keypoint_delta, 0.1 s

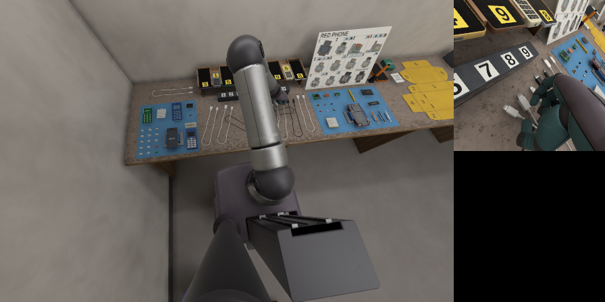R 297 767 612, 0 100 0, 87 0 49, 13, tips 17 27 106, 17 66 108, 6 43 74, -10 40 66, -21 39 60. Base. Camera 794, 0 93 36, 100 0 0

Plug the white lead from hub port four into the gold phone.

R498503502500500500500500499t500500500i500501500m500500500r500500500l500500500 B500500500
